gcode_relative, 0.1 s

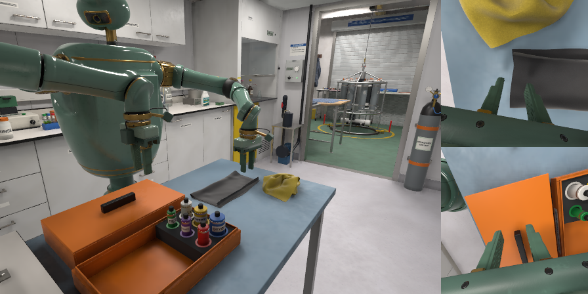R 379 -174 144, 0 -1 -100, 100 -10 0, 37. L 502 211 44, 1 -1 -100, -22 -98 0, 34. Base. Camera 906 -574 391, -53 79 -29, 83 56 0

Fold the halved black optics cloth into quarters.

T1 G91 G1 X-3.5 Y-3.0 Z1.9
T2 G91 G1 X-1.3 Y0.6 Z-0.2 A0.2 B0.1 C1.9 S34.5
